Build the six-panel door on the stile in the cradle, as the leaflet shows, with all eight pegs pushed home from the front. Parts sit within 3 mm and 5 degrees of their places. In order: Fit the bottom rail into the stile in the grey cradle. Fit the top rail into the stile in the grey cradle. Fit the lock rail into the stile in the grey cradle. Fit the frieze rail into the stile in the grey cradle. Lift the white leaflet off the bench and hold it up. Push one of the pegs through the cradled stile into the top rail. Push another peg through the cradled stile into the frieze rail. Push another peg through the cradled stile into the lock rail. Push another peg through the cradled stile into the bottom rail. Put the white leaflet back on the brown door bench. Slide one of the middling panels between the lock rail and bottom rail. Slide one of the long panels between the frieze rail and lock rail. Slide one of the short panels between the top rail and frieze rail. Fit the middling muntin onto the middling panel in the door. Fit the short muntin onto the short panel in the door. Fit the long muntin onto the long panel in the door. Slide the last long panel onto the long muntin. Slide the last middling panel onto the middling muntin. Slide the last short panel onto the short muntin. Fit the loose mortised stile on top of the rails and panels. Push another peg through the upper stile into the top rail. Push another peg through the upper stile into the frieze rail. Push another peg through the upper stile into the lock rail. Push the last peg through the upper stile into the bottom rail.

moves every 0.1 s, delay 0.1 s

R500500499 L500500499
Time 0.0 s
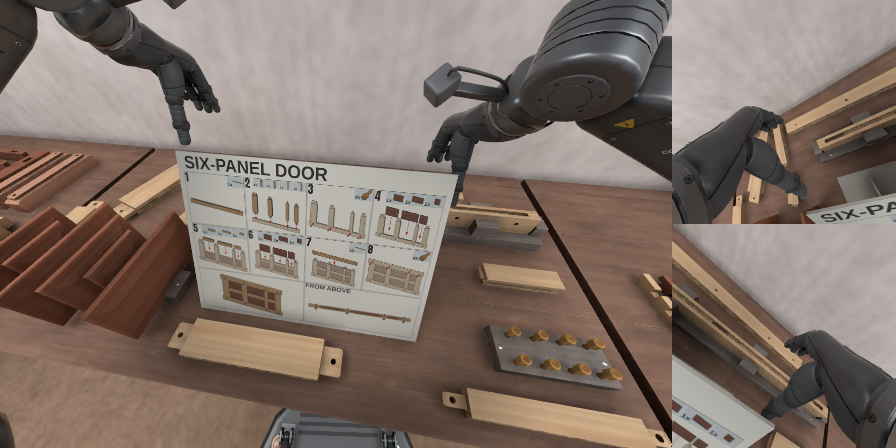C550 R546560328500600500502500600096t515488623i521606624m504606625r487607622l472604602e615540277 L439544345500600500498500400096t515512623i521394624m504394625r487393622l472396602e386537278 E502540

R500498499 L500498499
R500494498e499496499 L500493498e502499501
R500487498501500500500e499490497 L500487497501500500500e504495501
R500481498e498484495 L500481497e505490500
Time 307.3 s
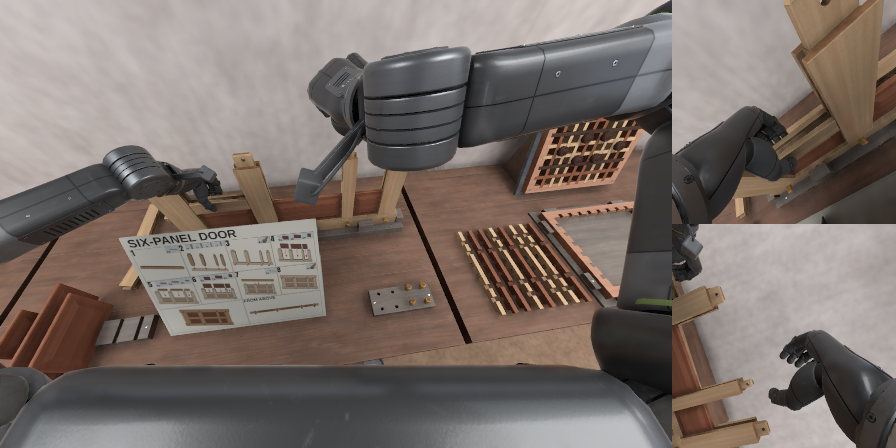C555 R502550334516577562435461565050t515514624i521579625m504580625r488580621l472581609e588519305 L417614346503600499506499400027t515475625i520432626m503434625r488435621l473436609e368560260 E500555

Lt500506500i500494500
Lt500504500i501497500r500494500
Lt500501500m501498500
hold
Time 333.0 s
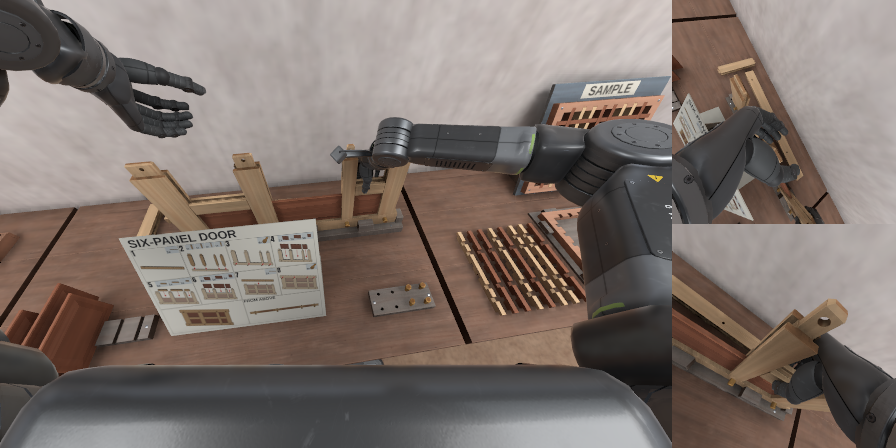C555 R518612362501600496483504598023t514527625i521565625m504565625r487565622l472564609e594549308 L435547347556552564578441479050t515486624i521421626m503421625r487420622l473418609e373548274 E500555

hold
hold
R501501499
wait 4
Rt500512497i500493498m500497499l500499500
Rt499500500i500499500m500499500r500499500l500500501
Rt500499500i500501500m500501500r500501500l500501500
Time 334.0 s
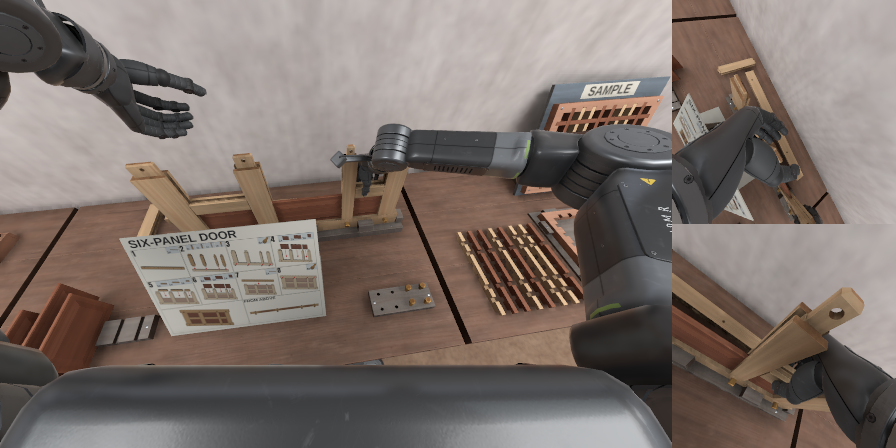C555 R518615362500600496483504598023t514527625i521565625m504565625r487565622l472564609e594551308 L435547347556552564578441479050t515486624i521421626m503421625r487420622l473418609e373549274 E500555

Rt500499500i500502500m500502500r500502500l500502500
Rt500499500i500502500m500503500r500503500l500503499
Rt500498500i500503500m500503500r500504500l500503500
Rt500493500i500507500m500507500r500508500l500511500
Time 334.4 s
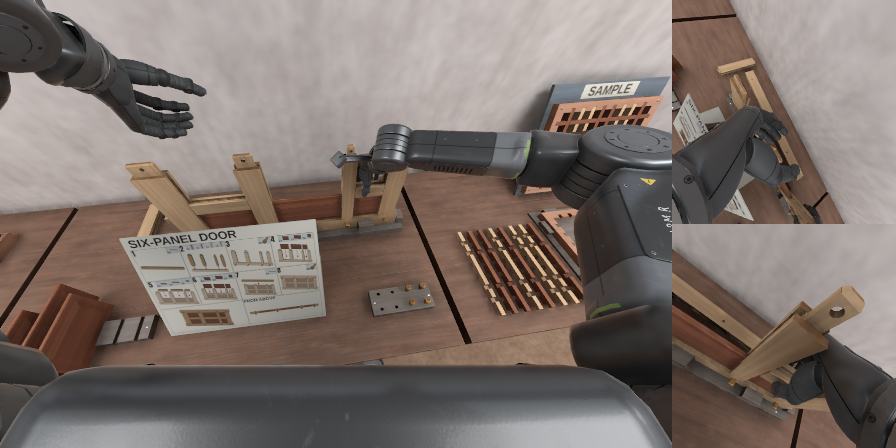C555 R518615362500600496483504598029t514524625i521567626m504568625r487568622l472566609e594551308 L435547347556552564578441479050t515486624i521421626m503421625r487420622l473418609e373549274 E500555

Rt501494500
Rt501497500
hold
hold
hold
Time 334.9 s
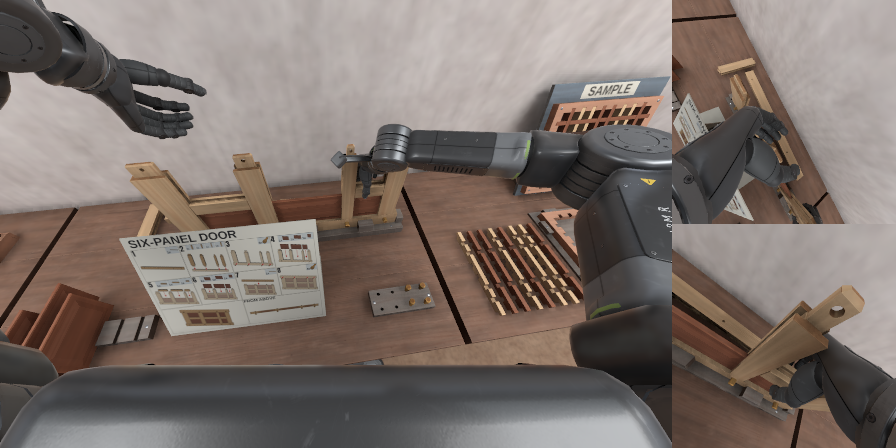C555 R518615362500600496483504598040t515519625i521574626m504574625r487575622l472577609e594551308 L435547347556552564578441479050t515486624i521421626m503421625r487420622l473418609e373549274 E500555

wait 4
R500489500 L484514492498499502500t500503500i500497500m501497500r500497500l500497500
R500478500 L467527484496498504500
R500469499 L457532477494498506500
R500467498 L457529475493498507500m500499500l500499500
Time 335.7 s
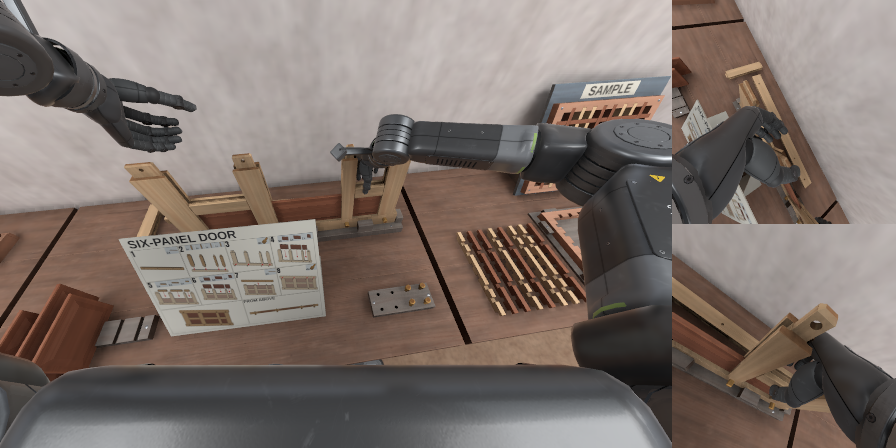C555 R518609362500600496483504598040t515519625i521574626m504574625r487575622l472577609e594549307 L426554343553556563580443483055t515488624i521418626m504418625r487418622l473416609e370550267 E500555

R501464499e501478498 L457527475492497508500
R500463499 L457527476491497508500
R500460499 L456526476490496508500
R500456499 L456524476490496508500
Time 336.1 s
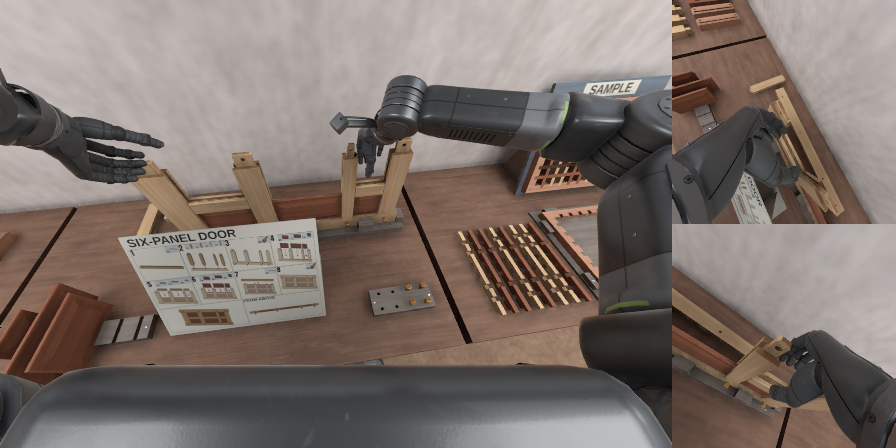C555 R518595362500600497483503598040t515519625i521574626m504574625r487575622l472577609e595540307 L410564334546567559586449491056t515489624i521418626m504418625r487417622l473415609e364549248 E500555

R501452500 L457525477489496509500
R501453500e496476497 L457526478489496509500
R500468500 L456527479488496509500
R500488500 L456527480489496509500
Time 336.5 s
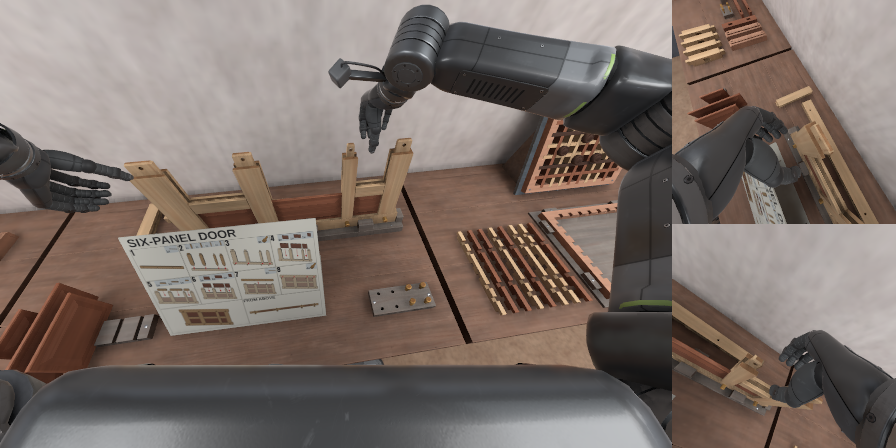C555 R518574362500600497483503598040t515519625i521574626m504574625r487575622l472577609e594532306 L390576323533581549592460504056t515489624i521418626m504418625r487417622l473415609e363546234 E500555

L457530482488496509500
L458532484488496509500
L458533487488497508500
L459535488488497508500
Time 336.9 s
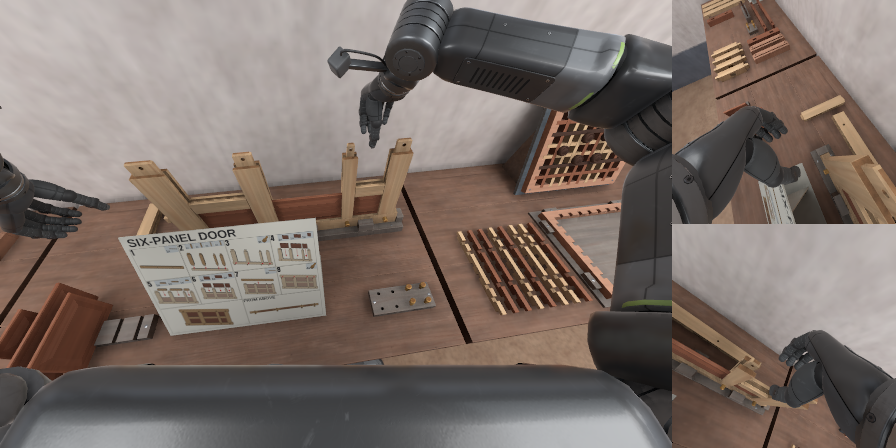C555 R518573362500600496483504598040t515519625i521574626m504574625r487575622l472577609e594530305 L371589315521591536595473514056t515489624i521418626m504418625r487417622l473415609e363543227 E500555

L461538491488497507500
L465538493488497507500
L478525496492498505500
L492510498
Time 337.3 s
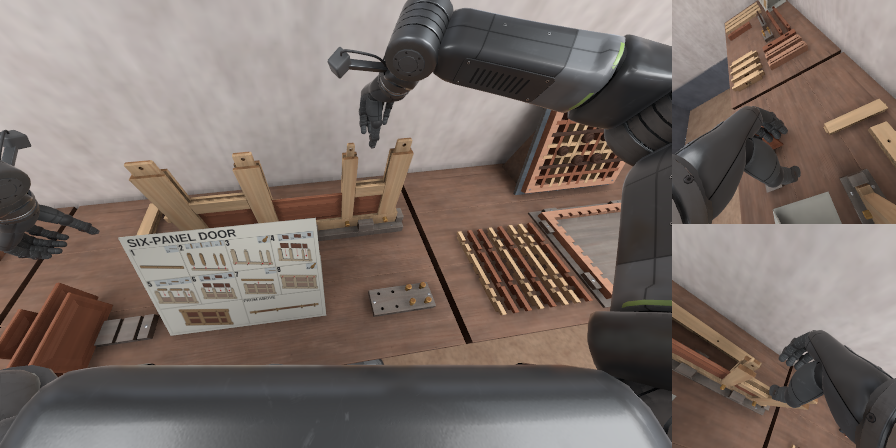C555 R518573362500600496483504598040t515519625i521574626m504574625r487575622l472577609e594530305 L355604311511597520596485522056t515489624i521418626m504418625r487417622l473415609e363543229 E500555

hold
hold
hold
hold
L501500501
